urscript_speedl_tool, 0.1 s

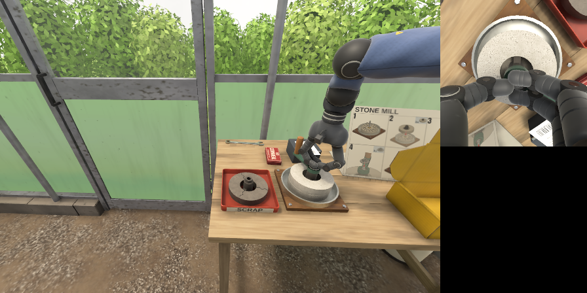R 343 409 505, 1 100 -1, -63 1 78, 0, tips 0 -11 158, 15 2 157, -15 4 158. Base. Head 7 32. Camera 1332, 0 54 84, 100 1 0

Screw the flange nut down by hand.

speedl(in_tool([0.009, -0.002, 0.000, -0.03, 0.00, 1.83]), a=5)
rq_move(255)
set_thumb([0.000, 0.000, 0.000])
set_index([0.000, -0.010, -0.002])
set_middle([0.000, 0.000, 0.000])
set_base([0.000, 0.000, 0.00])
set_head([0.00, 0.00])
